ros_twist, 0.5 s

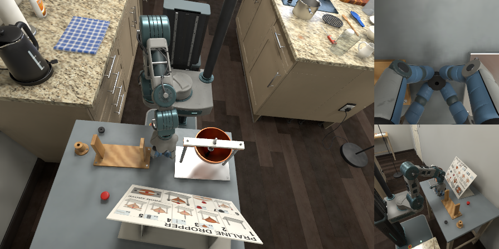R 435 -60 39, 0 0 -100, 72 70 0, 20, tips 0 -19 157, 19 0 157, 0 20 157, -20 0 156. Base. Camera 778 -69 846, -51 12 -85, 0 99 14

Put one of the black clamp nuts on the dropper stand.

twist: {linear: {x: -0.115, y: 0.012, z: 0.197}, angular: {x: -0.01, y: 0.01, z: 1.02}}
gripper: {position: 0.005}
thumb: {thumb_x: 0.000, thumb_y: 0.000, thumb_z: 0.000}
index: {index_x: 0.000, index_y: 0.000, index_z: 0.000}
middle: {middle_x: 0.000, middle_y: 0.000, middle_z: 0.000}
ring: {ring_x: 0.000, ring_y: 0.000, ring_z: 0.000}
cmd_vel: {linear: {x: 0.000, y: 0.000}, angular: {z: 0.000}}
